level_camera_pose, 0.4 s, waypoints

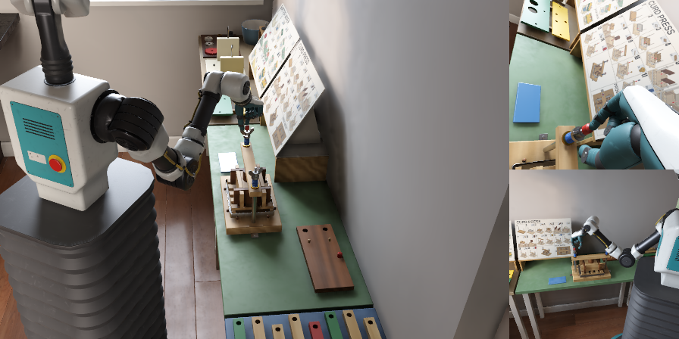R -4 931 1605, 1 100 2, 40 -2 92, 12, tips 15 27 125, 15 66 125, 6 44 74, -10 40 66, -21 39 59. Base. Camera 1195, 2 57 82, 100 -3 0
R499733651501600502540498592012t500500500i500500500m500500500r500500500l500500500 B500500500

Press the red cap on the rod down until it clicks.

R500731650500600500540500592013
